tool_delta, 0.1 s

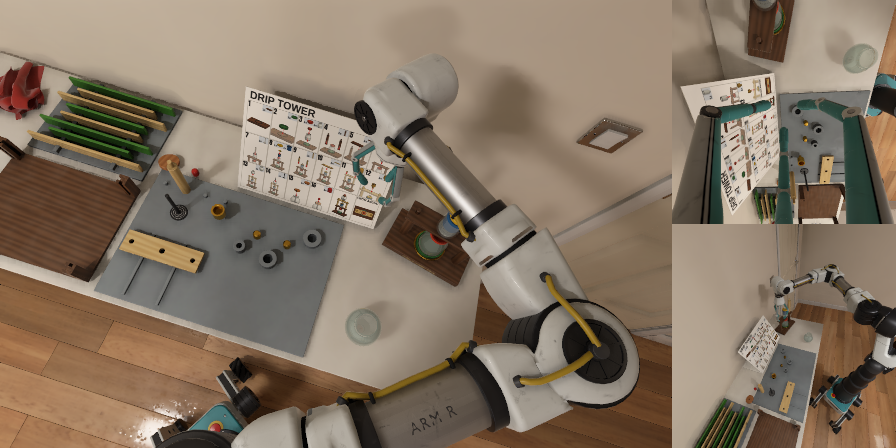R 163 685 367, 0 100 0, -75 0 -66, 46, tips 0 -30 199, 26 15 200, -26 15 199. Base. Camera 1001, 10 92 37, 99 -10 0

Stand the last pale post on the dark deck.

R438544517499499487499t500500500i500500500m501500500 B500500500
